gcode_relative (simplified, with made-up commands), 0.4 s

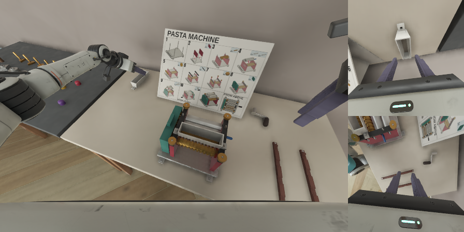R 350 -359 218, 0 0 -100, 73 -69 0, 37. L 785 206 71, 63 -31 -71, 44 90 0, 64. Base. Head 0 53. Camera 144 0 493, 60 0 -80, 0 -100 0

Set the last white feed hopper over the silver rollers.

T2 G91 G1 X2.5 Y-0.5 Z-8.2
